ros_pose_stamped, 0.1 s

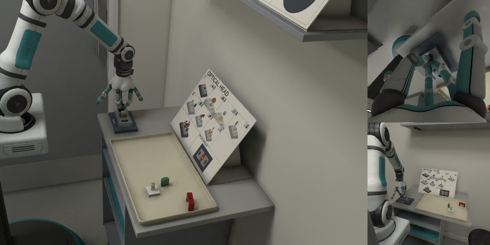R 486 179 922, -2 3 -100, 3 -100 -3, 7, tips 0 -11 147, 96 -31 142, 7 10 146, -7 10 146, -100 -32 140. Base. Camera 163 -1301 1808, 33 78 -53, 94 -33 10
pose: {position: {x: 0.4863, y: 0.1794, z: 0.9221}, orientation: {x: -1.000, y: -0.015, z: 0.011, w: 0.013}}
gripper: {position: 0.0074}
thumb: {thumb_x: 0.0000, thumb_y: -0.0109, thumb_z: 0.1468}
index: {index_x: 0.0965, index_y: -0.0311, index_z: 0.1421}
middle: {middle_x: 0.0074, middle_y: 0.0098, middle_z: 0.1464}
ring: {ring_x: -0.0070, ring_y: 0.0096, ring_z: 0.1462}
little: {little_x: -0.0996, little_y: -0.0324, little_z: 0.1402}
base: {forward: 0.0000, left: 0.0000, turn_left: 0.000}

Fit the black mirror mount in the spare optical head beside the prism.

pose: {position: {x: 0.4856, y: 0.1788, z: 0.9181}, orientation: {x: -1.000, y: -0.015, z: 0.011, w: 0.013}}
gripper: {position: 0.0000}
thumb: {thumb_x: 0.0000, thumb_y: 0.0026, thumb_z: 0.1380}
index: {index_x: 0.0963, index_y: -0.0311, index_z: 0.1423}
middle: {middle_x: 0.0052, middle_y: -0.0009, middle_z: 0.1412}
ring: {ring_x: -0.0040, ring_y: -0.0021, ring_z: 0.1395}
little: {little_x: -0.0994, little_y: -0.0323, little_z: 0.1407}
base: {forward: 0.0000, left: 0.0002, turn_left: 0.000}
